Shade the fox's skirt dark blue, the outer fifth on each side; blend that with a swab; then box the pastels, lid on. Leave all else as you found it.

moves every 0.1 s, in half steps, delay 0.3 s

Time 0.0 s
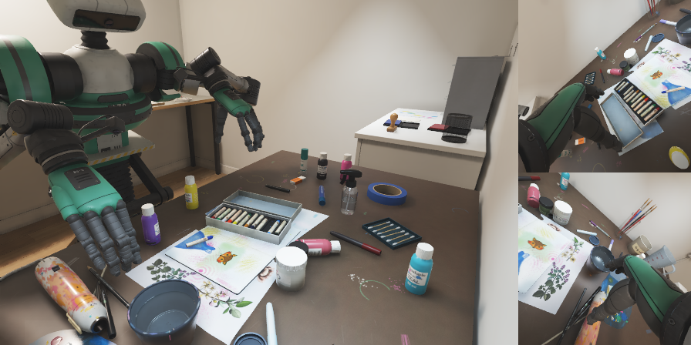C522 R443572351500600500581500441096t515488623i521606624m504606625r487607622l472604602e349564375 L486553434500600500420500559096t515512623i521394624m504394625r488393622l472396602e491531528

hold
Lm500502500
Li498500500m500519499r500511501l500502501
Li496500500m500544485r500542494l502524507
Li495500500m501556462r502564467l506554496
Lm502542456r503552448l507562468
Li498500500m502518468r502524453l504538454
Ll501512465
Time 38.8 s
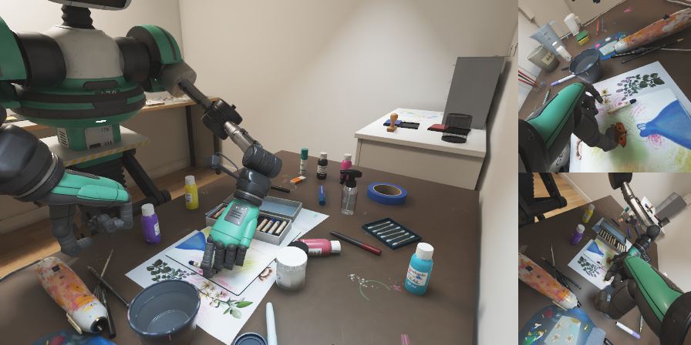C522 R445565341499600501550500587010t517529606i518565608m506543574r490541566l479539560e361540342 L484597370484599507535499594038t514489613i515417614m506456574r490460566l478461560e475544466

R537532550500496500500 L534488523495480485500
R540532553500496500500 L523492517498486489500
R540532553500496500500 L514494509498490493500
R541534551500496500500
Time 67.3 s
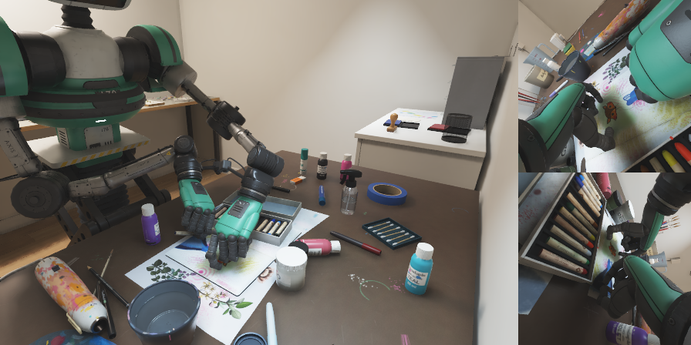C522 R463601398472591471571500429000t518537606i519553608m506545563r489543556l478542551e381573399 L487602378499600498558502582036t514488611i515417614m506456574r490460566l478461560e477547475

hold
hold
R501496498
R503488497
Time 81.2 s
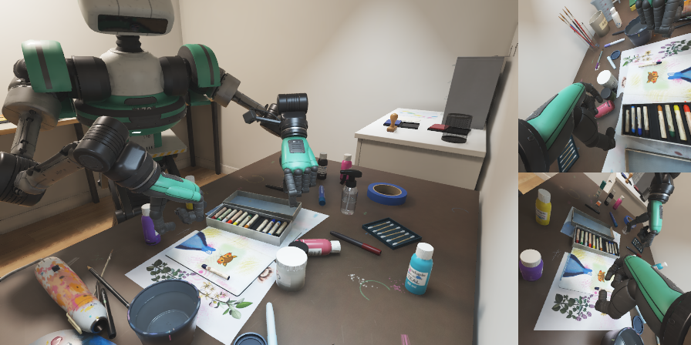C522 R465579372500600501578499563010t518529606i517565607m506543574r490541566l478539560e378560387 L519577399499600501494499600037t515489614i515417615m506456574r490460566l478461560e518554503

R497500503
hold
L503504499
L513504500500498500500
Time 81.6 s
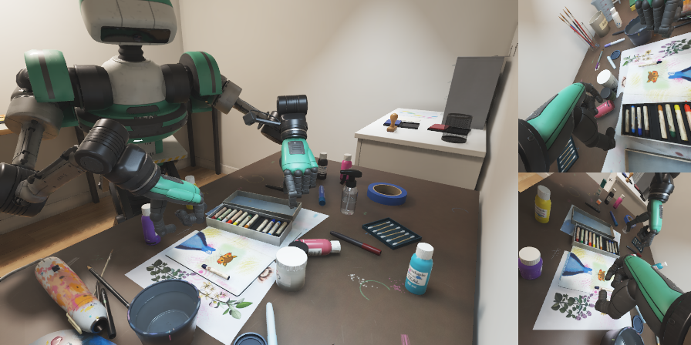C522 R465579372501600500578499563010t518529606i517565607m506543574r490541566l478539560e379564386 L519577400499600500494500600037t515489614i515417615m506456574r490460566l478461560e518558502

L526504503500496500500
L549506505500492500500
L574510508500490500500
L594514511500488500500
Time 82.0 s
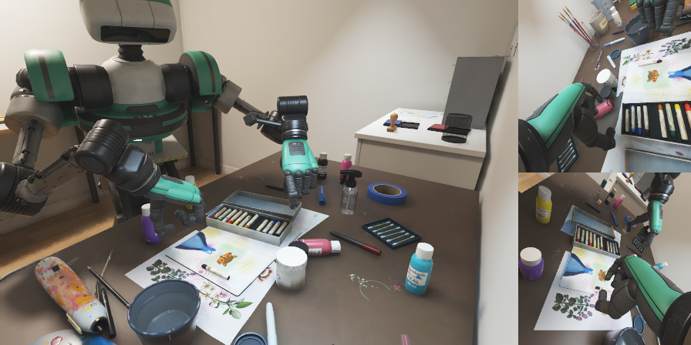C522 R465580372500600500578499563010t518529606i517565607m506543574r490541566l478539560e379564386 L520578400499600501493499600037t515489614i515417615m506456574r490460566l478461560e518558503

L605518511499484497500
L609518511499484497500
L611516511501484498500
L611516511500484500500
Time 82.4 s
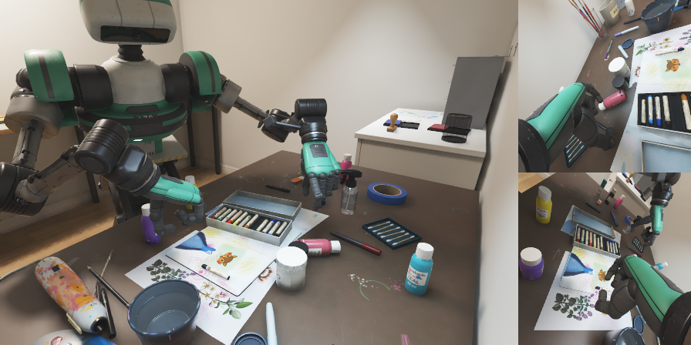C522 R465580372500600500578499563010t518529606i517565607m506543574r490541566l478539560e379564386 L535580401499600501486499599037t515489614i515417615m506456574r490460566l478461560e519557504

L611516511498484499500
L611518511499484497500
L607516510499484497500
L596514510501484498500
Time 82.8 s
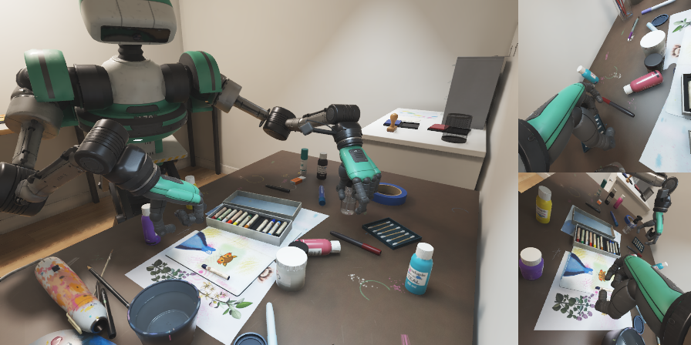C522 R465580372500600500578499563010t518529606i517565607m506543574r490541566l478539560e379564386 L559584403499600501474499597037t515489614i515417615m506456574r490460566l478461560e520555501

L585512508501486498500
L560510505499492497500
L535506502499494497500
L517502500
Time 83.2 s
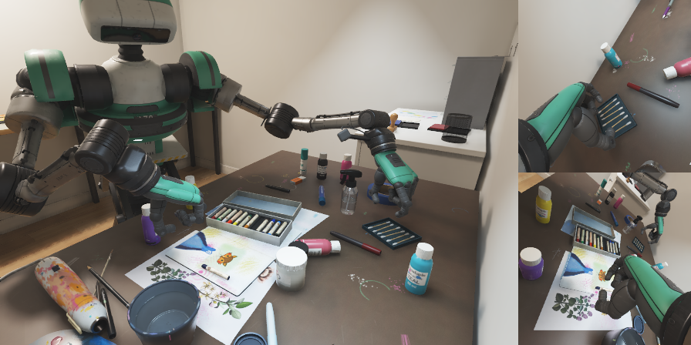C522 R465580372500600500578500563010t518529606i517565607m506543574r490541566l478539560e379564386 L582587406499600500463499593037t515489614i515417615m506456574r490460566l478461560e521550492

hold
hold
hold
Li500499500
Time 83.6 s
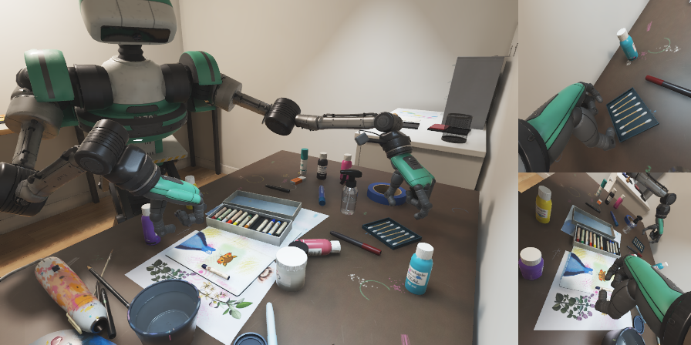C522 R465580372500600500578499563010t518529606i517565607m506543574r490541566l478539560e379564386 L591589407500600500459500591037t515489614i515417615m506456574r490460566l478461560e522546486

Lt514493503i500490502m500500506r500500501
Lt540474499i502473502m499490532r500500517l501501506
Lt553452487i507452491m497447551r497473548l497494527
Lt542436471i508453482m498403529r492422546l488459544
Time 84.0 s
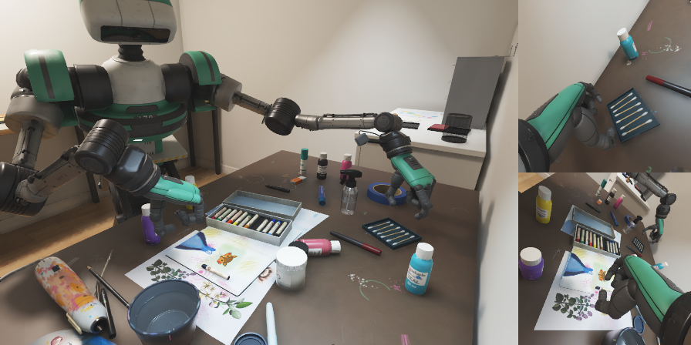C522 R465580372500600500578499563010t518529606i517565607m506543574r490541566l478539560e379564386 L591589407500600500459500591037t516489614i515417615m506456574r490460566l478461560e521546486

Lt510434462i508472485m500402495r493402516l479423523
Lt488451470i506490492r496425488l484425498
Lt483473482i504495495m501488492r500466481l495459486
Lt491494499i498507508m500506505r500489491l499490492
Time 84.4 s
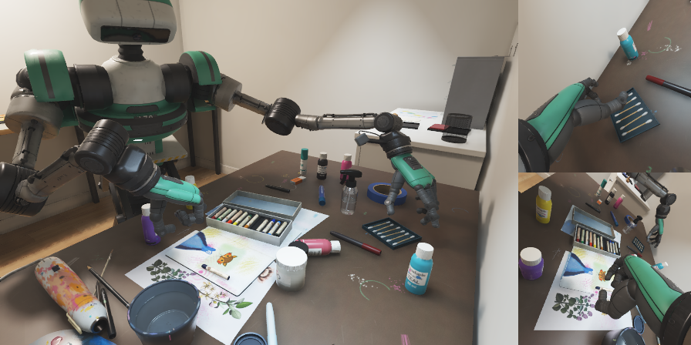C522 R465580372500600500578499563010t518529606i517565607m506543574r490541566l478539560e379564386 L591589407500600500459500591045t575435598i522365605m503385625r485413621l468443600e521546486

Lt495513510i491536524m499547520r501519512l500508505
Lt489529514i490571528m500588500r503568516l507540513
Lt477540508i495576516m501590468r507596484l516572493
Lt469543496i500557502m502557453r506575450l516567466
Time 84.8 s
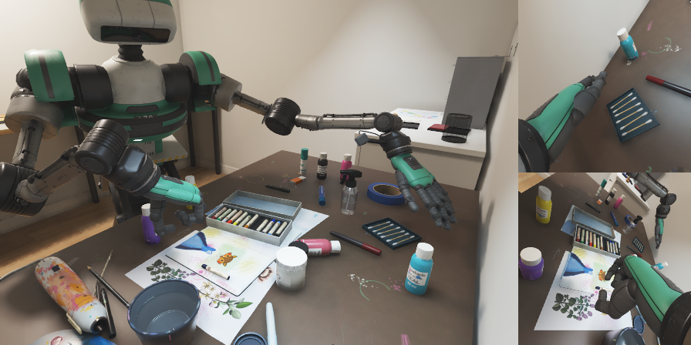C522 R465580372500600500578499563010t518529606i517565607m506543574r490541566l478539560e379564386 L591589407500600500459500591024t560399576i524363604m504357612r483359601l459383591e521546486

Lt476531494l519534457
Lt484519497l508506476
Lt493507499m501501494l501500492
L497500501t496503498i500503499m500500495r500500498l500500497
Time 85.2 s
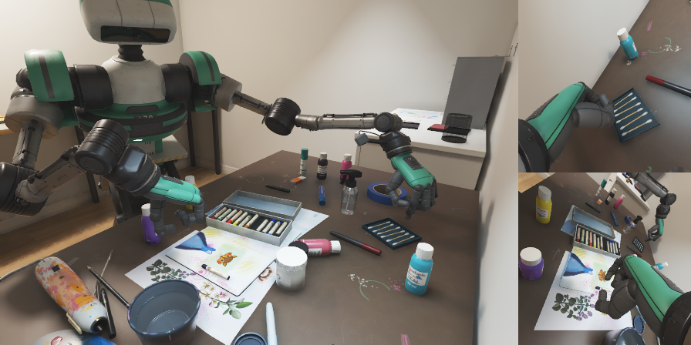C522 R465580372500600500578499563010t518529606i517565607m506543574r490541566l478539560e379564386 L591589407500600500459500591000t533443585i517445627m505455584r490459580l476459577e521546486

L487504500506500496500
L474510497512498492500m500500499
L455520494518498485500t500500499
L445524494521498482500
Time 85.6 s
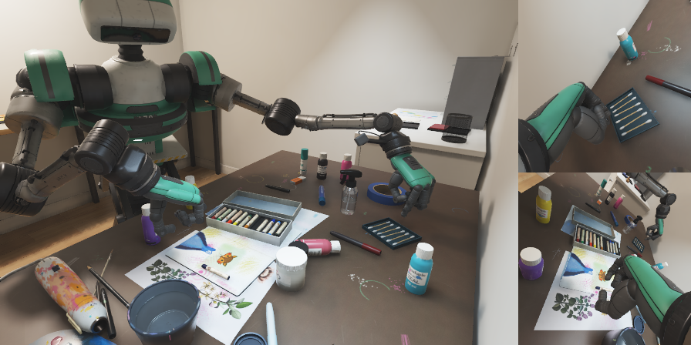C522 R465580372500600500578499563010t518529606i517565607m506543574r490541566l478539560e379564386 L591589407500600500459500591000t521456582i517451625m506456575r490459566l478461560e521546486

L451528495518498485500
L465528496514498490500
L484524496
L494518498503500499500
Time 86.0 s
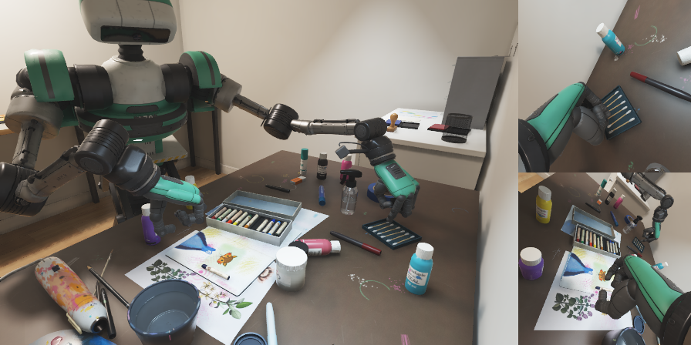C522 R465580372500600500578499563010t518529606i517565607m506543574r490541566l478539560e379564386 L581593406511598514457493590000t521456580i517452624m506456575r490459566l478461560e521551491

L500510500
hold
hold
hold
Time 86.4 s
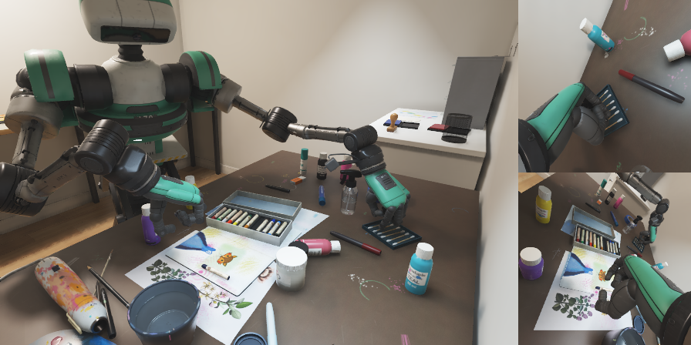C522 R465580372500600500578499563010t518529606i517565607m506543574r490541566l478539560e379564386 L578598406514597519456489589000t521456580i517452624m506456575r490459566l478461560e519553491

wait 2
L499500502
L499504502
L500506500
L500508500
L500500500i500502500
